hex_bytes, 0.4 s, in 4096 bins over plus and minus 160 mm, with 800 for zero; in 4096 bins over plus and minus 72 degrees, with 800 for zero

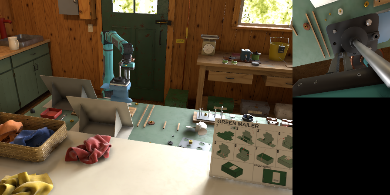R -133 686 1869, 0 100 -1, -97 0 24, 13. Base. Camera 967, 1 41 91, 100 -2 0

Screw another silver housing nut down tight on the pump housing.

8167D58067F57FDD09EFB800800800
